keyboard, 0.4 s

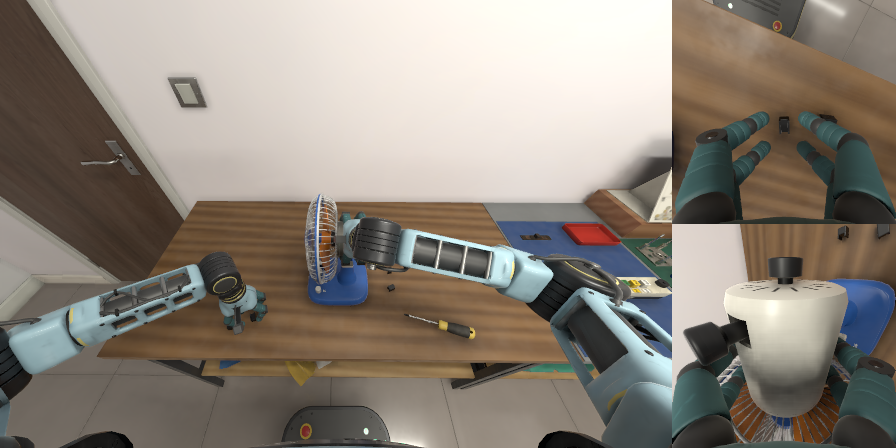R 36 444 364, -13 75 65, 0 65 -76, 81, tips 18 -47 131, 19 51 131, -19 51 132, -19 -47 132. L -241 628 240, 0 100 0, -94 0 -33, 29, tips 19 23 131, 19 -23 131, -19 -23 131, -19 23 131. Base. Head 0 47. Camera 681, 0 73 68, 100 0 0

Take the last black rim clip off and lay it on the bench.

R> d1 f3 x15 index 0 -1 -1 ring 0 0 -1
